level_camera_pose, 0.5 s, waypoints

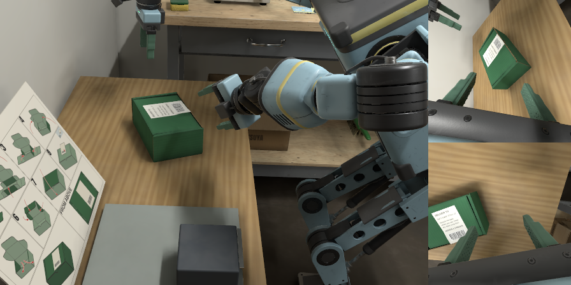R -167 532 1326, -5 100 -2, -31 0 95, 80. L 24 549 1011, -50 56 66, 52 80 -28, 80. Base. Camera 1450, 3 54 84, 100 -5 0
R458633582495600498469500595080 L506637503450556566552580472080 B500500500

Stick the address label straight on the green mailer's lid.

L506636500453558567553579470080
